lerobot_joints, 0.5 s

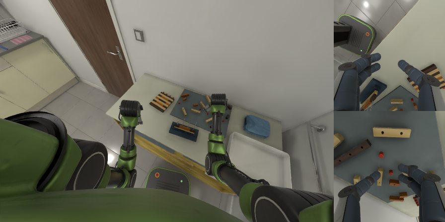R joints -4 17 97 -21 -77 -128, 641 -195 85, 17 19 -97, -71 70 1, 35, tips 0 -27 146, 12 25 146, -12 25 146. L joints 4 -7 140 -12 -94 -166, 414 267 156, 0 0 -100, 92 39 0, 35, tips 0 27 146, 12 -25 147, -12 -26 147. Torso joints 678. Base. Camera 101 15 801, 53 11 -84, 21 -98 0
{"right_j1.pos": -4.0, "right_j2.pos": 16.6, "right_j3.pos": 96.8, "right_j4.pos": -20.8, "right_j5.pos": -77.2, "right_j6.pos": -127.8, "right_grip.pos": 28, "right_thumb_x.pos": 0.0, "right_thumb_y.pos": -26.7, "right_thumb_z.pos": 145.7, "right_index_x.pos": 11.5, "right_index_y.pos": 25.3, "right_index_z.pos": 146.4, "right_middle_x.pos": -11.5, "right_middle_y.pos": 25.1, "right_middle_z.pos": 146.4, "left_j1.pos": 4.0, "left_j2.pos": -7.1, "left_j3.pos": 140.2, "left_j4.pos": -12.1, "left_j5.pos": -94.4, "left_j6.pos": -166.4, "left_grip.pos": 28, "left_thumb_x.pos": 0.0, "left_thumb_y.pos": 26.6, "left_thumb_z.pos": 145.9, "left_index_x.pos": 11.5, "left_index_y.pos": -25.3, "left_index_z.pos": 146.7, "left_middle_x.pos": -11.5, "left_middle_y.pos": -25.5, "left_middle_z.pos": 146.7, "t1.pos": 677.9, "forward.pos": 0.0, "left.pos": 0.0, "turn_left.pos": 0.0}

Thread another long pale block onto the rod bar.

{"right_j1.pos": -3.9, "right_j2.pos": 40.8, "right_j3.pos": 54.1, "right_j4.pos": -34.2, "right_j5.pos": -71.2, "right_j6.pos": -105.7, "right_grip.pos": 27, "right_thumb_x.pos": 0.0, "right_thumb_y.pos": -26.1, "right_thumb_z.pos": 145.6, "right_index_x.pos": 11.5, "right_index_y.pos": 25.5, "right_index_z.pos": 146.3, "right_middle_x.pos": -11.5, "right_middle_y.pos": 25.2, "right_middle_z.pos": 146.3, "left_j1.pos": 4.0, "left_j2.pos": -7.2, "left_j3.pos": 140.4, "left_j4.pos": -12.0, "left_j5.pos": -94.4, "left_j6.pos": -166.4, "left_grip.pos": 28, "left_thumb_x.pos": 0.0, "left_thumb_y.pos": 27.3, "left_thumb_z.pos": 145.9, "left_index_x.pos": 11.5, "left_index_y.pos": -25.0, "left_index_z.pos": 146.6, "left_middle_x.pos": -11.5, "left_middle_y.pos": -25.6, "left_middle_z.pos": 146.7, "t1.pos": 677.9, "forward.pos": -0.1, "left.pos": 0.0, "turn_left.pos": 0.0}
